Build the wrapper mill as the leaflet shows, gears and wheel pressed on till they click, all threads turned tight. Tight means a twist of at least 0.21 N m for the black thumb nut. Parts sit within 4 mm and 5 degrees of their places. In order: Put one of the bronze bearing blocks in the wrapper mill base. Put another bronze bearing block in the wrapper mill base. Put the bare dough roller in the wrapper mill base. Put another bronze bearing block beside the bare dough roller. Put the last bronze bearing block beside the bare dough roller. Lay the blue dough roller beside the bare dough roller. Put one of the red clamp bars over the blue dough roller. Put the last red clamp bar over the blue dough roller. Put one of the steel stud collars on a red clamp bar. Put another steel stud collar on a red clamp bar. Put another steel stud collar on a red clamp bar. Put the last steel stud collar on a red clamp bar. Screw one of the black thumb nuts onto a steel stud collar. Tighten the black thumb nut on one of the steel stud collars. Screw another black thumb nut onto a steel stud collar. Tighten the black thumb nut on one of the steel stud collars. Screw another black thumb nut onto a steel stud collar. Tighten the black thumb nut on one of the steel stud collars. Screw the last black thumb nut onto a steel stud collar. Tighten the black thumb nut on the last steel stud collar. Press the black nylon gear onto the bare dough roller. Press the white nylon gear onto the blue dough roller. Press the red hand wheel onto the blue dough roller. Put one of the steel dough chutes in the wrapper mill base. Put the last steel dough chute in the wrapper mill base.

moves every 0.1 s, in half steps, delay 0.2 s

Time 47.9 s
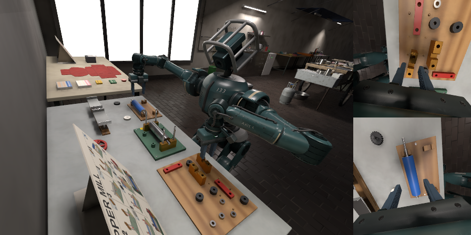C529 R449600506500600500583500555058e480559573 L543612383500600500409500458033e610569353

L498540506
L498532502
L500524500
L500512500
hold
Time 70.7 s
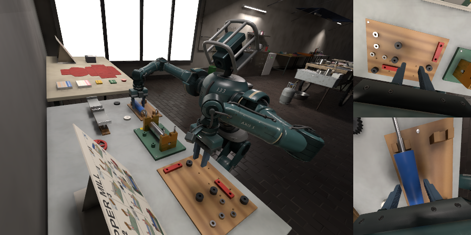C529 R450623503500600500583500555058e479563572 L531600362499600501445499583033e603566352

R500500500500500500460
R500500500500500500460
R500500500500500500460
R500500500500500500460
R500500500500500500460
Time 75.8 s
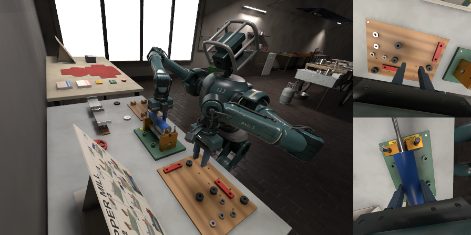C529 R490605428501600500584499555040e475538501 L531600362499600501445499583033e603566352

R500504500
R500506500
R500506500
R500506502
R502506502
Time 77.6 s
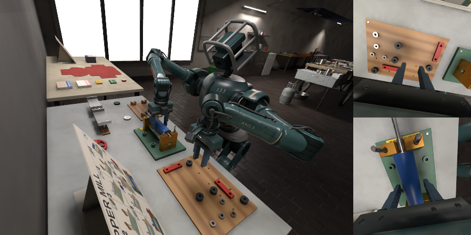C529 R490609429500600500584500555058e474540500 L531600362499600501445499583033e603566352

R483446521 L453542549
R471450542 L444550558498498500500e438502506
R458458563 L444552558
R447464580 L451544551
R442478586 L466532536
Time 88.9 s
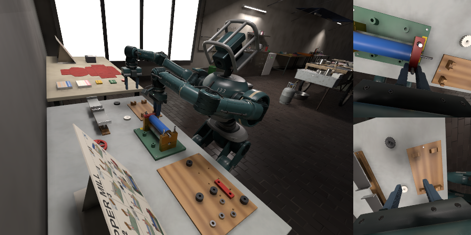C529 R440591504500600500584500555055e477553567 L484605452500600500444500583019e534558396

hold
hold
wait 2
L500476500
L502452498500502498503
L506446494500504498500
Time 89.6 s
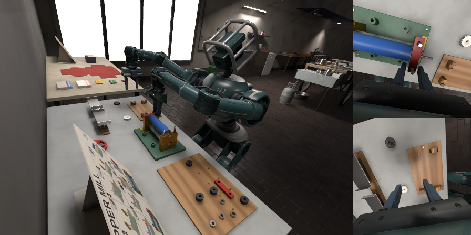C529 R440591504500600500584500555055e477553567 L484605452500600500444500583030e534558396

L513456483500508500500
L529474460500518500500e527484460
L546492441500526500500
L555500426500532500500
L561502420500538500500
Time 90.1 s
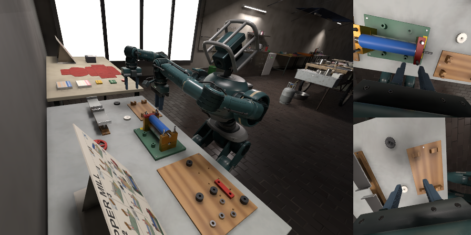C529 R440591504500600500584500555055e477553567 L488593447500600500451500587033e538552393

L564502415500540498500e565512421
L564502417500538498500e575496429
L562502417500538498500e582496434
L562504417500538498500e580512440
L563510419500536498500e580522446
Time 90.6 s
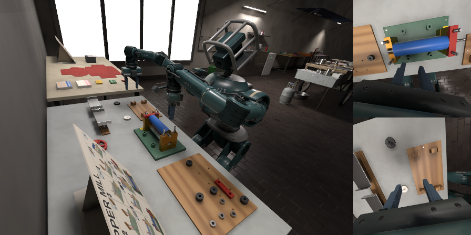C529 R440591504500600500584500555055e477553567 L505593425500600500483500599033e555554372

L561518420500536498500
L561524420500538498500
L561528422500538500500
L561530422500536500500
L561530422500536498500
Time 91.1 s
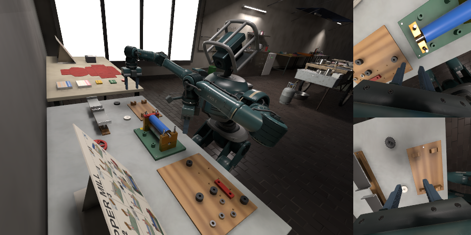C529 R440591504500600500584500555055e477553567 L522597403500600500519500598033e578561357

L559530422500536498500
L559528422500536498500
L561528420500536500500e596516503
L561530422500538500500
L561530422498538500500
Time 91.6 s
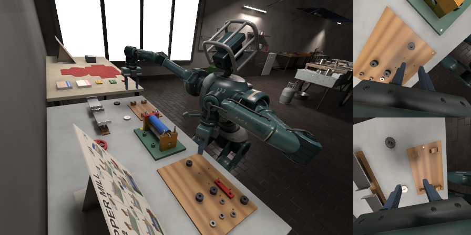C529 R440591504500600500584500555055e477553567 L539606381501600501551499586033e605570352

L559530424498536500500
L553526430500534498500
L548522439500530498500
L535516455500522500500
L522510472500514500500
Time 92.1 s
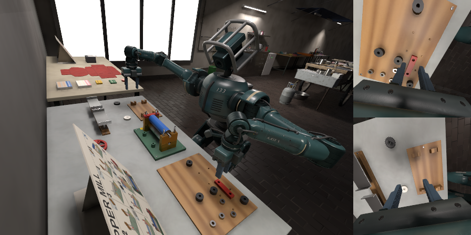C529 R440591504500600500584500555055e477553567 L555614360500600500577500564033e628574356

L509504487
L502502496
hold
hold
hold
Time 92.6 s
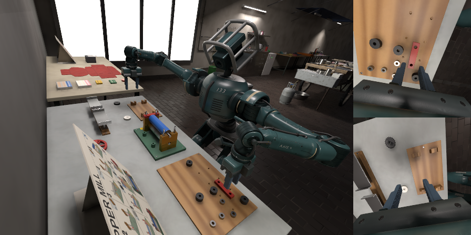C529 R440591504500600500584500555055e477553567 L561616353500600500584500554033e634574359

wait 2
L505514492
L511530483
L511538483500498502500
L507538489
L504532496
L500524500
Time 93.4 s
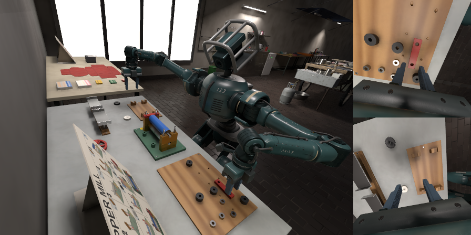C529 R440591504500600500584500555055e477553567 L562622350500600500584500555033e636575360

L500512500
L500504500
hold
L500500500500500500467
hold
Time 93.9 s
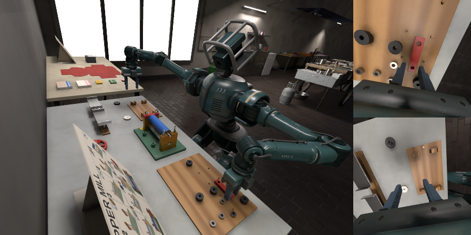C529 R440591504500600500584500555055e477553567 L563627350500600500583500555033e637575360

hold
hold
hold
hold
L498478502
L492456507500498500500
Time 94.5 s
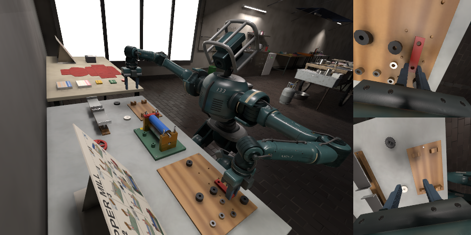C529 R440591504500600500584500555055e477553567 L563627350500600500583500555019e637575360

L480456523500486500500
L467466540500470500500
L454468555500458500500
Re500500500 L443464570500450500500e436488476
L437464575500446500500e424484477
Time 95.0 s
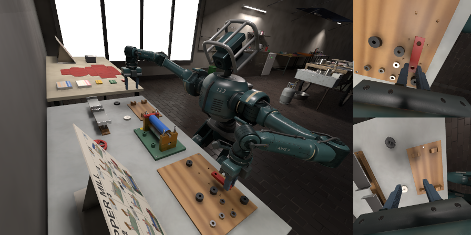C529 R440591504500600500584500555055e477553567 L558619354500600500577500564019e633575358

L437464575500446502500e419484482
L439466574502446502500e415480488
L439464574502446500500e407476492
L439464574500446500500
L437466577500446502500
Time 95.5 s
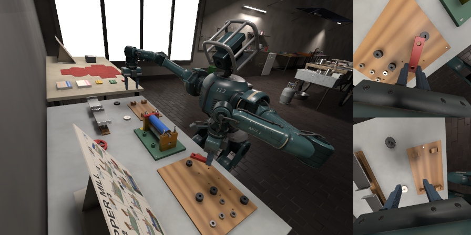C529 R440591504500600500584500555055e477553566 L542609375500600500537500593019e612571353

L437466575500446502500
L439464572502446502500
L439466572502446502500
L441468572500448502500e418460534
L446478566500454500500
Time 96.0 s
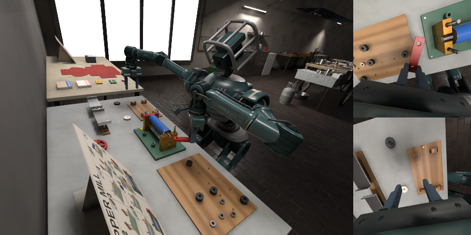C529 R440591504500600500584500555055e477553567 L525599395500600500487500599019e585564355

L452488559500458500500
L465496543500468502500
L478498526500480502500
L489498513
hold
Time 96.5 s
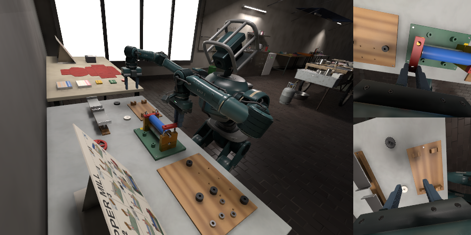C529 R439591504500600500584500555055e477553567 L511594412500600500448500585019e566556364

hold
hold
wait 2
L500502498
L502504498
L502506498
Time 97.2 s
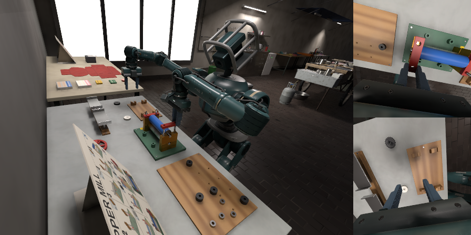C529 R440591504500600500584500555055e477553567 L509594414500600500445500583019e564556365

L500506500502498502500
L500508500
L500510500500500500500
L500510500
L500510500
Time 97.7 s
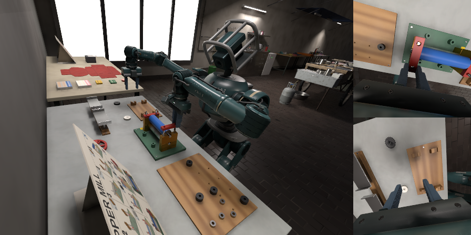C529 R440591504500600500584500555055e477553567 L510596413499600501444498583019e565557364

L500510500
L500510500
L500510500
L500510500
L500510500
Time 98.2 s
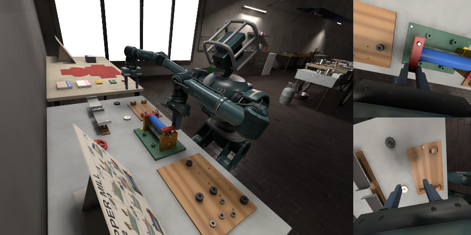C529 R440591504500600500584500555055e477553567 L510599413500600501444499583019e565558364

L500512500
L500514500
L500500500
hold
hold
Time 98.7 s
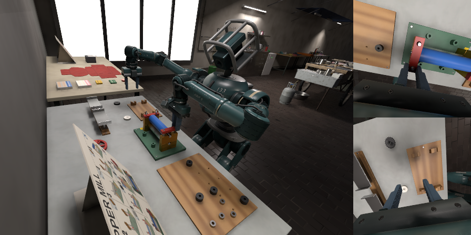C529 R440591504500600500584500555055e477553567 L510600413499600501444499583019e565559363

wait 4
L498500496
hold
L498500500
L500500504
L502500506
L502498500
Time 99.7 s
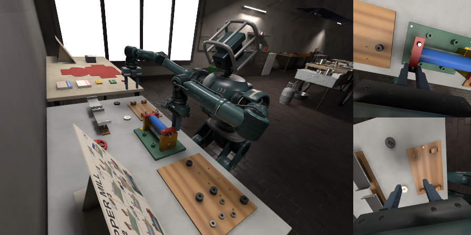C529 R440591504500600500584500555055e477553567 L510601413500600501444499583019e565559363

L502498494
hold
L500500498
L498502500
L498508500
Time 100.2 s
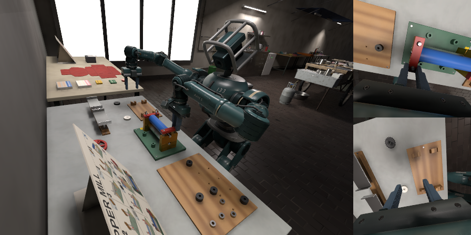C529 R440591504500600500584500555055e477553567 L510601413499600501444499583019e565559363

L500510500
L500510500
L500508500
L500510500
L500510500
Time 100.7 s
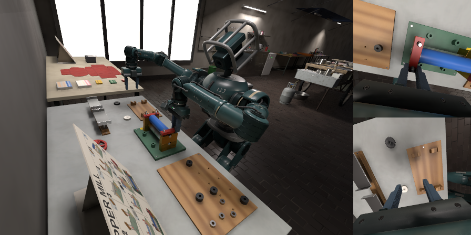C529 R440591504500600500584500555055e477553567 L510603413500600501444499583019e565560363

L500510500
L500506500
hold
hold
L500502500500500500511
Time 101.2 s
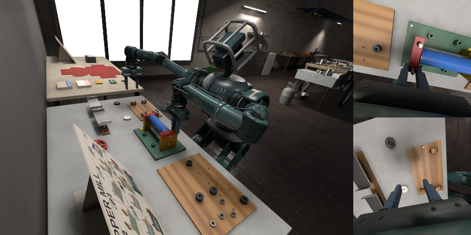C529 R440591504500600500584500555055e477553567 L510605413499600501444499583019e565561363

L500500500
hold
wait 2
L500498500
hold
hold
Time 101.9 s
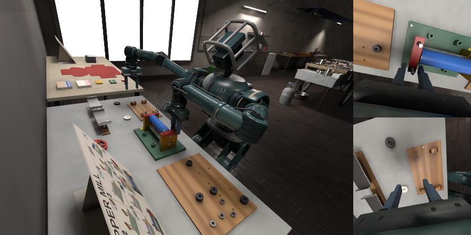C529 R440591504500600500584500555055e477553567 L510605413500600501444499583030e565561363

hold
L500476500
L502454500500500500497
L503450492
L509462479
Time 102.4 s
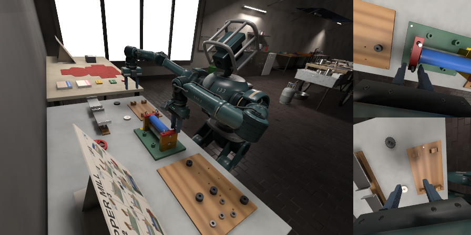C529 R440591504500600500584500555055e477553567 L510601413499600501444499583029e565561363

L521480454
L533498430
L540514415e576516465
L542526411
L542530409
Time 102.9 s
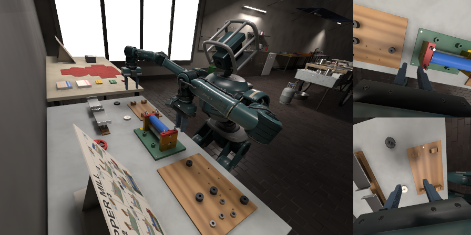C529 R440591504500600500584500555055e477553567 L515595401499600501444499583027e573559360

L542532409
L544530409
L544530411498500498500
L542530409
L542530409e564510500
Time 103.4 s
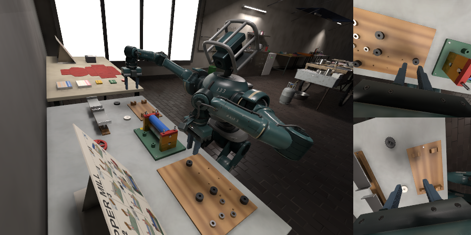C529 R440591504500600500584500555055e477553567 L527603376499600501444499583027e595566353

L542530409
L542528409
L544530409
L542530411
L538528417
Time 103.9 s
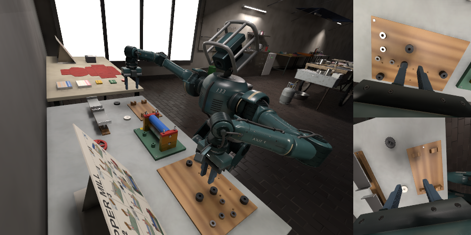C529 R440591504500600500584500555055e477553566 L539611351500600500444499583027e612571353

L533524428
L522516448
L516510467
L507506485
L502502496
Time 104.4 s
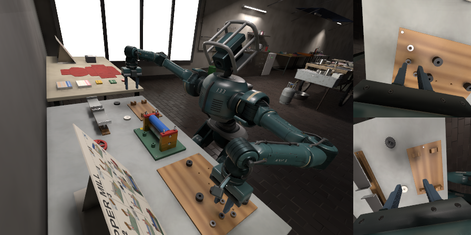C529 R440591504500600500584500555055e477553566 L548618332499600500444499583027e619574354

hold
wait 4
L502512500
L504526500500500498500
L506534500
L504534500e504500502
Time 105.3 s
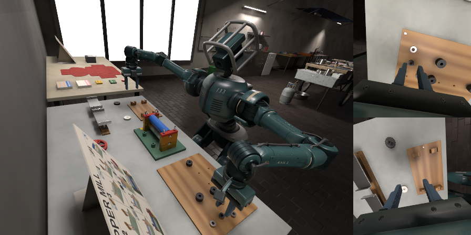C529 R440591504500600500584500555055e477553566 L549619330500600500444500583027e620574354

L502526500
L500518500
L500510500
hold
L500500500500500500496
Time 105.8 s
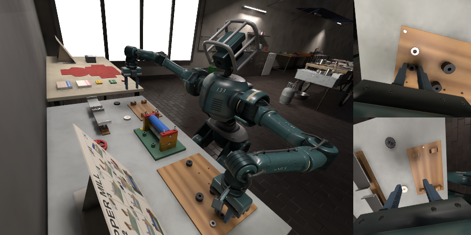C529 R440591504500600500584500555055e477553567 L549627330500600500444500583027e620575354

hold
hold
L500500500500500500496
hold
L500500500500500500496
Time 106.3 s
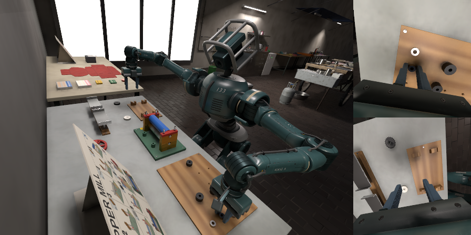C529 R440591504500600500584500555055e477553567 L549627330501600500444500583023e620575354

hold
L500500500500500500496
hold
L500500500500500500496
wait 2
L498478502
L495458508
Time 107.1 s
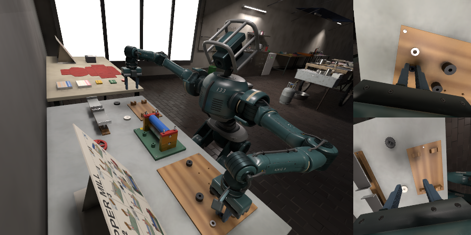C529 R440591504500600500584500555055e477553567 L549627330501600500444500583017e620575354

L482456527
L465466549
L453470567
L445470580
L442468584e447486494
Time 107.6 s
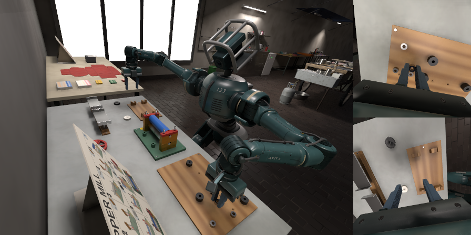C529 R440591504500600500584500555055e477553567 L544618338500600500444500583017e617573353

L442468584e444482496
L442468584500500502500e440482498
L442468584e434480503
L442466584
L442468586
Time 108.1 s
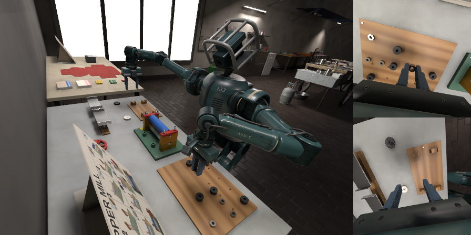C529 R440591504500600500584500555055e477552567 L528609361500600500444500583017e603570352

L442468584
L442468584
L442468584
L442468584e418472536
L442472584e421472542
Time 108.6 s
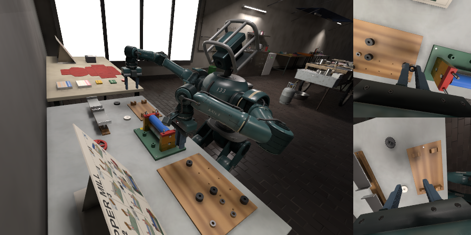C529 R440591504500600500584500555055e477553567 L512600385500600500444500583017e581564356

L442480586e423480545
L440488586e425484551
L438496588e428486557
L438500590e426490565
L440500588e433492569
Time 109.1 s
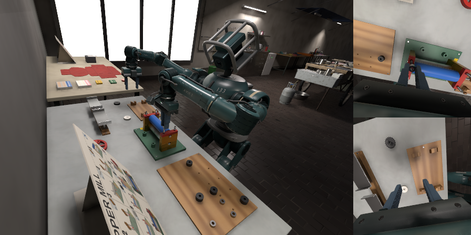C529 R440591504500600500584500555055e477553567 L495594409501600500444500583017e559558368

L440500588e437492575
L440500586e441494580
L444498582e450496582
L453498569e463496573
L465500551
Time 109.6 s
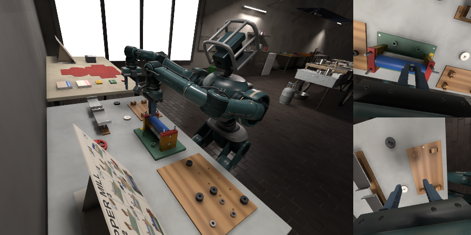C529 R440591504500600500584500555055e477553567 L479594433501600500444501583017e539555388

L478500532
L489500515502500502500
hold
hold
hold
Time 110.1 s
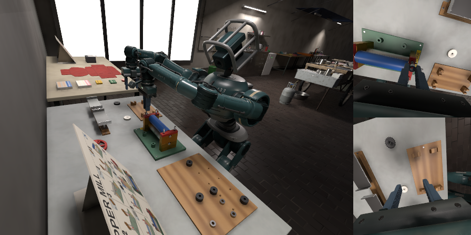C529 R440591504500600500584500555055e477553567 L472594443500600501444500583017e533555402

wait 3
L500502500
L498504500
L498506500
L498506500
L500506500
